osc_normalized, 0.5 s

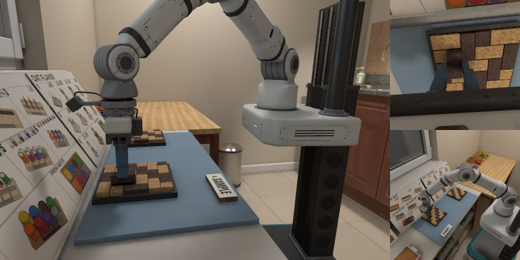R 554 421 66, 0 0 -100, 14 -99 0, 24. Camera 432 945 278, -6 -97 -23, -100 6 1

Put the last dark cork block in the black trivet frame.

[0.002, 0.001, -0.062, 0.000, 0.000, 0.014, 0.99]
